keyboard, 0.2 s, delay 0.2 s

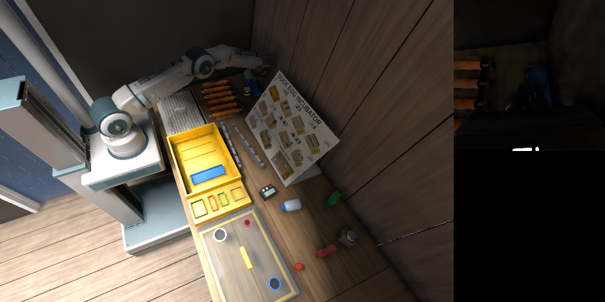R 133 831 1040, -18 86 47, 93 0 36, 19. Base. Camera 881, 0 83 55, 100 0 0

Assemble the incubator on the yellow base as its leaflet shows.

> f4 s1
